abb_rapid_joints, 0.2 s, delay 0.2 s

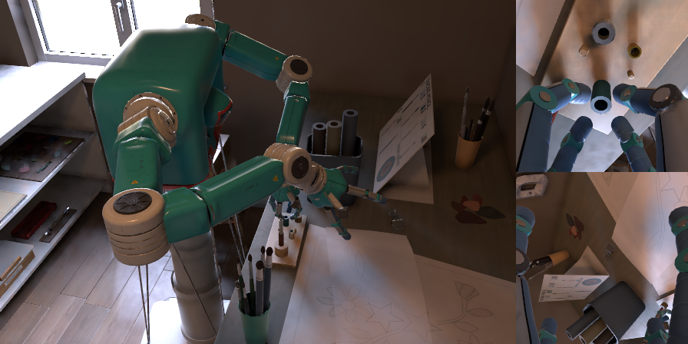R joints 31 92 -28 127 80 -45 -109, 458 -326 371, 61 36 -70, -78 43 -46, 126, tips 0 -73 123, 72 0 123, 0 73 123, -72 0 123. L joints 69 12 -98 92 -115 68 -14, 310 -3 55, 2 1 -100, -41 -91 -1, 29, tips 0 21 123, 21 0 123, 0 -21 123, -21 0 123. Torso joints 543. Base. Camera 352 -1132 1031, -9 81 -59, 100 8 -4
T_ROB_R: MoveAbsJ [31.3,92.1,-28.2,127.2,79.5,-45.1,-109.2], vmax, fine, tool0;
T_ROB_R: g_MoveTo 126.1;
T_ROB_R: Set_thumb [0.0,-72.7,123.2];
T_ROB_R: Set_index [72.4,0.0,123.3];
T_ROB_R: Set_middle [0.0,72.6,123.3];
T_ROB_R: Set_ring [-72.3,0.0,123.2];
T_ROB_L: MoveAbsJ [69.5,12.2,-98.2,92.0,-115.1,68.5,-13.6], vmax, fine, tool0;
T_ROB_L: g_MoveTo 29.0;
T_ROB_L: Set_thumb [0.0,21.3,123.3];
T_ROB_L: Set_index [21.1,0.0,123.2];
T_ROB_L: Set_middle [0.0,-21.1,123.2];
T_ROB_L: Set_ring [-20.9,0.0,123.2];
Set_torso [542.7];
Set_base [0.0,0.0,0.0];

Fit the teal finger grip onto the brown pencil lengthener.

T_ROB_R: Set_thumb [0.0,-72.5,123.2];
T_ROB_R: Set_index [72.3,0.0,123.3];
T_ROB_R: Set_middle [0.0,73.4,123.8];
T_ROB_R: Set_ring [-72.4,0.0,123.2];
T_ROB_L: MoveAbsJ [67.7,10.9,-99.5,89.0,-116.3,66.8,-14.6], vmax, fine, tool0;
T_ROB_L: g_MoveTo 28.9;
T_ROB_L: Set_thumb [0.0,21.6,123.0];
T_ROB_L: Set_index [21.4,0.0,123.4];
T_ROB_L: Set_middle [0.0,-21.4,123.4];
T_ROB_L: Set_ring [-21.2,0.0,123.4];
